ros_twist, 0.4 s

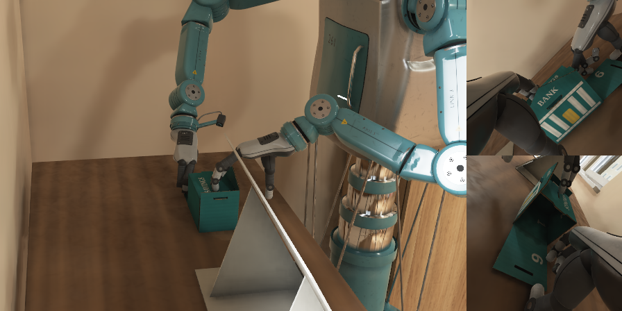R 480 -14 1, 4 11 -99, 33 94 12, 27, tips 16 18 107, 16 75 108, 6 44 75. L 406 140 75, 25 -3 -97, -96 15 -25, 96, tips 15 13 123, 21 -106 124, 4 -106 125. Base. Camera 830 1206 633, -32 -86 -39, -94 33 5

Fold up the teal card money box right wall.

right_twist: {linear: {x: 0.000, y: 0.004, z: 0.027}, angular: {x: 0.30, y: -0.09, z: 0.00}}
right_gripper: {position: 0.025}
right_thumb: {thumb_x: 0.003, thumb_y: 0.001, thumb_z: 0.000}
right_index: {index_x: 0.000, index_y: 0.000, index_z: 0.000}
right_middle: {middle_x: 0.000, middle_y: 0.000, middle_z: 0.000}
left_twist: {linear: {x: 0.000, y: 0.000, z: 0.000}, angular: {x: 0.00, y: 0.00, z: 0.00}}
left_gripper: {position: 0.089}
left_thumb: {thumb_x: 0.000, thumb_y: 0.000, thumb_z: 0.000}
left_index: {index_x: 0.000, index_y: 0.000, index_z: 0.000}
left_middle: {middle_x: 0.000, middle_y: 0.000, middle_z: 0.000}
cmd_vel: {linear: {x: 0.000, y: 0.000}, angular: {z: 0.000}}
